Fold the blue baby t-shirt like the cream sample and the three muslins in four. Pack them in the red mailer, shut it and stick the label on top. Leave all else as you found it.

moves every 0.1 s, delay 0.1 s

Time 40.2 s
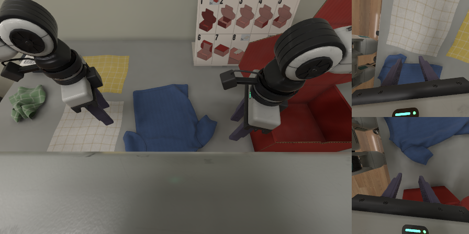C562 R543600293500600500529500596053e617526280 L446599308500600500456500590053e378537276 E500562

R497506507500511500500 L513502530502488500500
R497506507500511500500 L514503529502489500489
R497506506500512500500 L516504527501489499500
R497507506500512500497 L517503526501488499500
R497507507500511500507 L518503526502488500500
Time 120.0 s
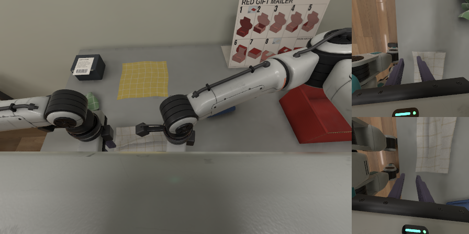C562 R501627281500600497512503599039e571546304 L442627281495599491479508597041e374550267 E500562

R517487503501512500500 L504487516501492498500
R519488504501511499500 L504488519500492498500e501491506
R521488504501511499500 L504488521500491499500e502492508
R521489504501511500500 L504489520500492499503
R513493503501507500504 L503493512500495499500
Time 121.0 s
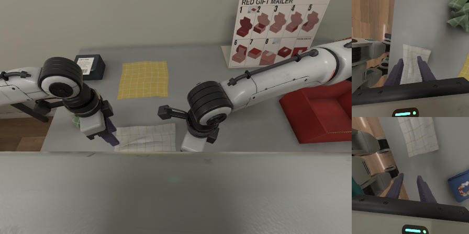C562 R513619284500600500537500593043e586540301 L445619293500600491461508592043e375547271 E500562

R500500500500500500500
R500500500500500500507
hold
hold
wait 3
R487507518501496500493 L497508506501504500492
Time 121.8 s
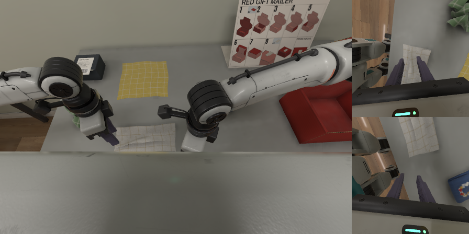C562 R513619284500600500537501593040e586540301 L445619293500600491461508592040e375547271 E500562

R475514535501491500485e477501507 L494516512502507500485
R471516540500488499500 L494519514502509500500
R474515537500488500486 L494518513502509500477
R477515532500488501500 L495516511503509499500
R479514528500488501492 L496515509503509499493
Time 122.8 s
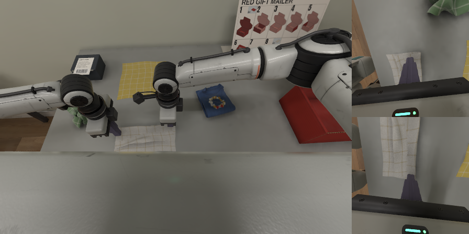C562 R493634311500600500498500600000e566546304 L441635302499600499491501600000e376551270 E500562

R499514501500498500500 L500511501501502499500
R500513500 L500510501
R500510500 L500508500
R500507500 L500506500
R500505500 L500505500
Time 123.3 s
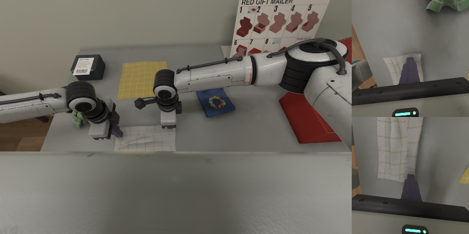C562 R493640312500600500494500600000e564550303 L441640302500600500495500600000e376553269 E500562

R500503500 L500503500
R500502500500500500514 L500502500500500500514
R500501500500500500511 L500502500500500500510
hold
hold
hold
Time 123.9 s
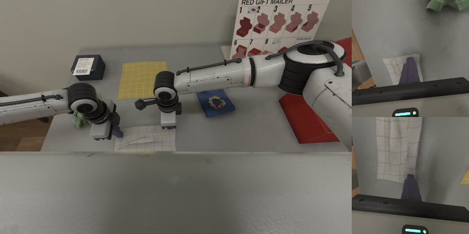C562 R493641312500600500494500600000e564551303 L441641303500600500495500600000e376553270 E500562

L500501499500500500497
hold
L500502500500500500505
hold
hold
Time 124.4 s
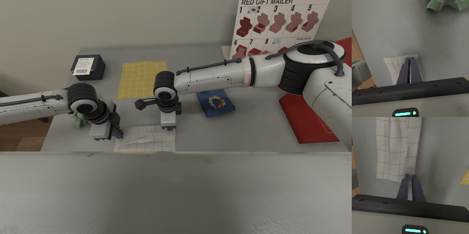C562 R492641312500600500494500600011e564551303 L441641303500600501495499600005e376553270 E500562

R500501500500500500509 L500501499499500500508
R500501498 L500501497
R500501496500500500517 L500501496500500500508
R501501495 L500501495
R501501494500500500509 L500502495500500500507
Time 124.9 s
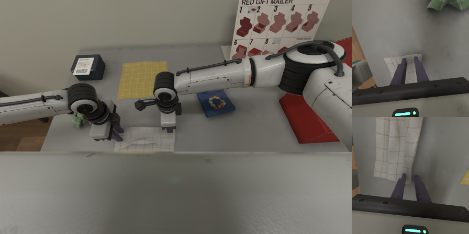C562 R492641311500600500494500600028e564551303 L441641302500600500495500600025e376553269 E500562

R501501494 L500501495
R501501495500500500509 L500501495500500500508
R500501495e500497501 L500502495
R500501494500500500509 L500502496500500500508
R500501494 L500501495
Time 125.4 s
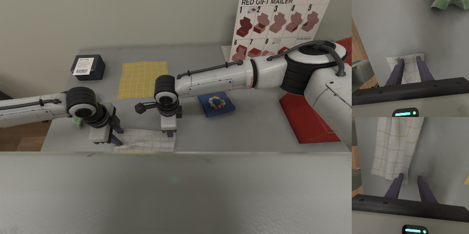C562 R493641308500600500494500600054e564550304 L441641299500600501495499600046e375554268 E500562

R501501495500500500509 L499501494499499500508
R501501494 L499502495
R500501494500500500509 L500501495500500500508
R500501495 L500501495
R500501495500500500509 L500501495500500500508
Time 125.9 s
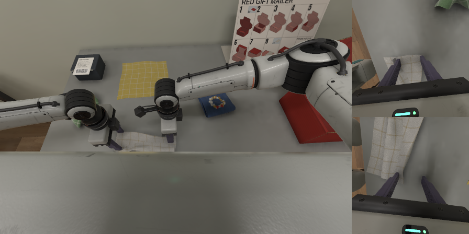C562 R493641306500600500494500600072e565550303 L441641297500600500494500600062e375553267 E500562

R500501495 L500501495
R500501495500500500509 L500501495500500500507
R500501495 L500501495
R501501495500500500509 L500501495500500500508
R501501494 L499501495
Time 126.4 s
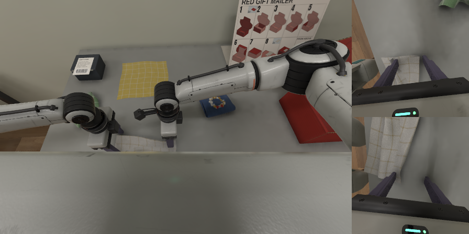C562 R493641303500600500494500600090e565550303 L441641295500600500494500600077e374554266 E500562

R500501494500500500508 L499501495500500500507
R500501495 L500501495
R500501495500500500509 L500501496500500500508
R501501495 L500501496
R501501495 L500501495
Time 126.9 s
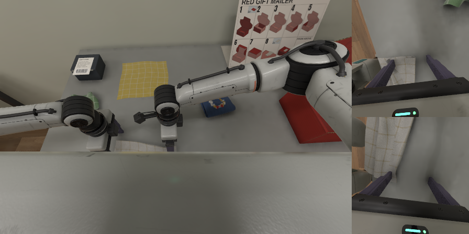C562 R493641300500600500494500600115e565551303 L441641292500600500494500600100e374554265 E500562

R500501495 L500501495
R500501496 L500501496
R500501497
L499501499
hold
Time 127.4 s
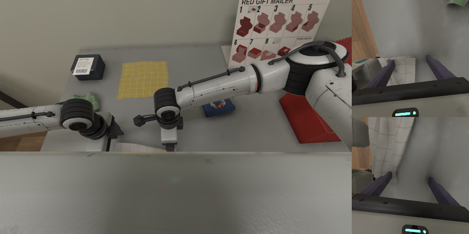C562 R493641298500600499495501600115e565551303 L442641290500600500494500600100e373554265 E500562

hold
hold
R500501507 L499501505
R499501514 L499501509
R499501518 L499501513
R499501518 L499501513
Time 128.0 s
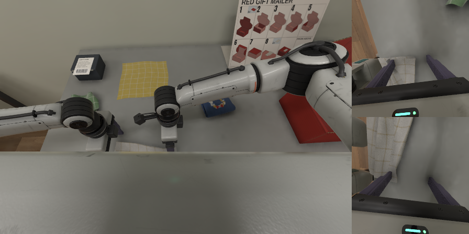C562 R493641301500600499495501600116e565551303 L441641292500600499494501600100e374554266 E500562

R499500518 L499501513e503497506
R498500518 L499501513
R498501518 L499501513
R499501517 L499501512
R499501517 L499501513
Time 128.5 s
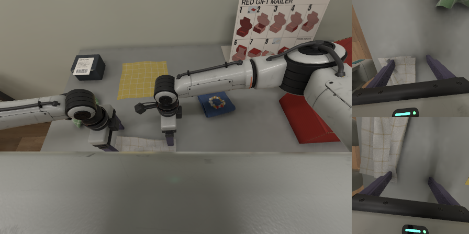C562 R493641309500600499494501600116e564551303 L441641297500600499494501600100e375553268 E500562

R499501517 L499501513
R499501517 L499501513
R499501517 L499501513
R499501517e496496501 L499501513
R499501517 L499501513
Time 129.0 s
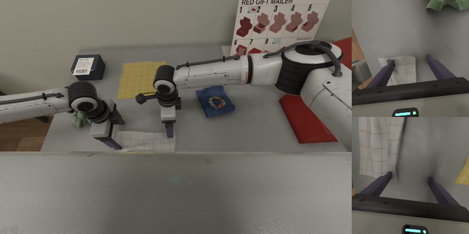C562 R492641318500600499495501600116e562550304 L441641304500600499494501600100e377553271 E500562

R499501517 L499501513
R499501517 L499501513
R499501517 L499501513
R499501515 L500501512
R499501509 L500501508
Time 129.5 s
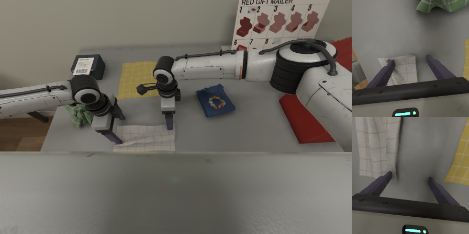C562 R492641327500600499495501600116e559550304 L440641309500600499494501600100e378553273 E500562

R500500504
hold
hold
R500501501501500500500
R500499500501500500497 L499498501501500500503
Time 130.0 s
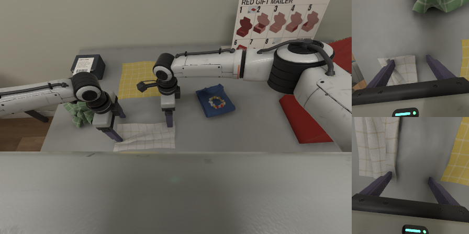C562 R492641329500600499494501600116e559550304 L440641311500600499494501600100e379554273 E500562

R500493500501500500507 L499493501
R500488499500500500504 L500488501501500500496
R500488498 L500488501
R500492497499500500490 L500492501500500501479
R500496495499500500481 L500496501499500500500
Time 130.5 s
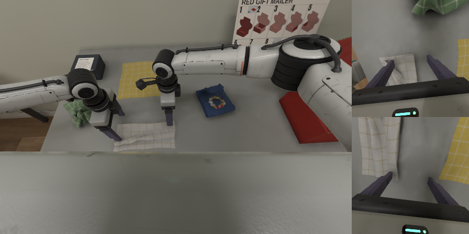C562 R492637328500600500495500600113e560548304 L440637311500600500494500600092e378552273 E500562

R500499492498500500465 L501499500498500500486
R501500488498500500500 L500500501497500500500
R502500486498500500484 L500500502497500500486
R502500485497500499500
R501500484497500499483 L500500502498500500486
